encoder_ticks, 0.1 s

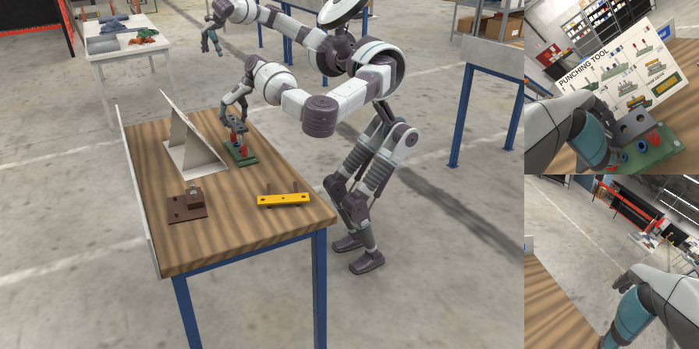R joints 170 75 -115 116 -107 115 -81, 593 -517 333, 1 1 -100, 31 -95 -1, 119, tips 21 -14 152, 30 130 154, 6 130 155. L joints 119 35 -80 123 57 -96 83, 660 3 159, 0 0 -100, -100 1 0, 46, tips 21 -25 153, 33 -92 155, 9 -92 154. Torso joints 395. Base. Camera 1108 1621 894, -27 -81 -52, -93 36 -8
3979,2902,744,3363,835,3362,1124,119,21,-14,152,30,130,154,6,130,155,3403,2448,1142,3445,2700,960,2989,46,21,-25,153,33,-92,155,9,-92,154,395,0,0,2048

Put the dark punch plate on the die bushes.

3980,2903,745,3364,835,3363,1124,119,21,-14,152,30,130,154,6,130,155,3402,2448,1140,3448,2697,960,2992,31,24,-57,144,32,-76,151,8,-77,150,395,0,0,2048
